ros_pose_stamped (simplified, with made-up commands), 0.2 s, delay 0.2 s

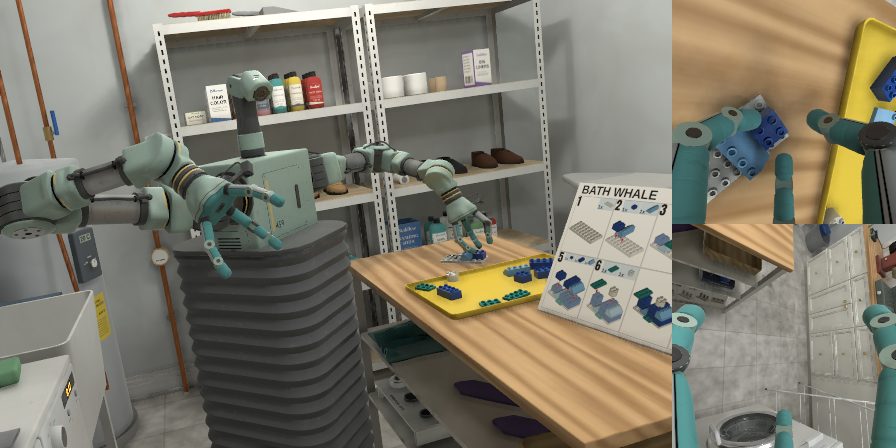R 339 -430 307, 78 1 -62, 29 -90 34, 142, tips 0 -82 147, 71 41 147, -71 41 147. L 436 475 51, 44 -2 -90, 90 -5 44, 47, tips 0 32 147, 28 -16 146, -27 -16 146. Base. Camera 943 -1197 501, -50 85 -19, 87 48 -13
right_pose: {position: {x: 0.3386, y: -0.4303, z: 0.3066}, orientation: {x: 0.877, y: 0.209, z: 0.423, w: 0.095}}
right_gripper: {position: 0.1421}
right_thumb: {thumb_x: 0.0000, thumb_y: -0.0818, thumb_z: 0.1467}
right_index: {index_x: 0.0707, index_y: 0.0408, index_z: 0.1467}
right_middle: {middle_x: -0.0707, middle_y: 0.0408, middle_z: 0.1467}
left_pose: {position: {x: 0.4360, y: 0.4754, z: 0.0514}, orientation: {x: 0.706, y: 0.671, z: 0.155, w: 0.164}}
left_gripper: {position: 0.0474}
left_thumb: {thumb_x: 0.0000, thumb_y: 0.0316, thumb_z: 0.1468}
left_index: {index_x: 0.0278, index_y: -0.0157, index_z: 0.1464}
left_middle: {middle_x: -0.0273, middle_y: -0.0158, middle_z: 0.1465}
base: {forward: 0.0000, left: 0.0000, turn_left: 0.000}

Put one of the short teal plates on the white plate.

right_pose: {position: {x: 0.3386, y: -0.4303, z: 0.3066}, orientation: {x: 0.877, y: 0.208, z: 0.423, w: 0.095}}
left_pose: {position: {x: 0.4231, y: 0.3886, z: 0.0709}, orientation: {x: 0.543, y: 0.811, z: 0.182, w: 0.122}}
left_gripper: {position: 0.0520}
left_thumb: {thumb_x: 0.0000, thumb_y: 0.0344, thumb_z: 0.1467}
left_index: {index_x: 0.0297, index_y: -0.0169, index_z: 0.1464}
left_middle: {middle_x: -0.0292, middle_y: -0.0170, middle_z: 0.1465}
base: {forward: -0.0001, left: 0.0001, turn_left: 0.000}
